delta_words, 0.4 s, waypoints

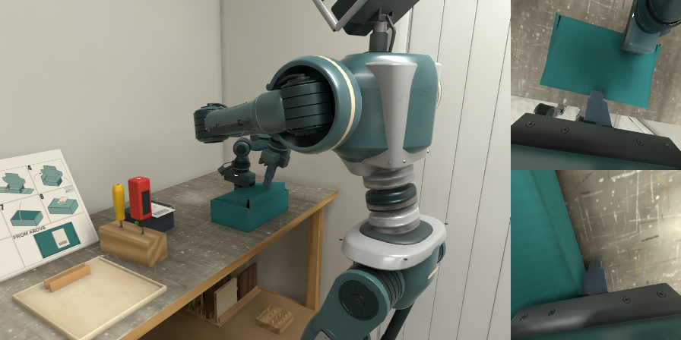R -66 485 1329, -10 99 5, -81 -11 57, 0. L 40 370 1190, -25 95 17, 56 0 83, 0. Base. Camera 507, 0 27 96, 100 0 0

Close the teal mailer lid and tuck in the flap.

R left 2 up 10 away 2 tipnear 1 tipright 1 open 1 L left 13 down 35 away 10 tipnear 5 tipright 7 open 1 B500500500
